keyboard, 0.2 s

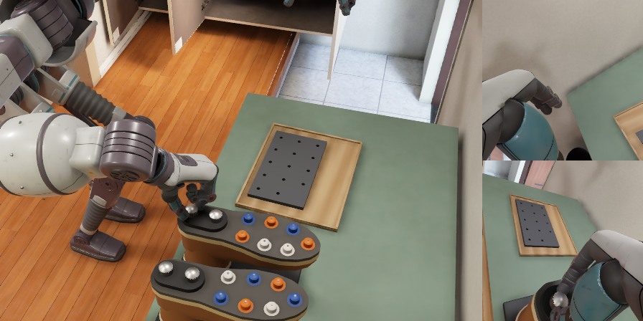R -96 856 771, -1 100 0, 85 1 53, 8, tips 20 37 153, 25 75 154, 9 55 79. L 187 706 1304, 0 100 0, -97 0 26, 119, tips 22 14 152, 30 -130 154, 6 -130 154. Base. Camera 1052, 0 69 73, 100 0 0

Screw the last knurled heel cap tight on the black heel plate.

R> s1 e19 x8
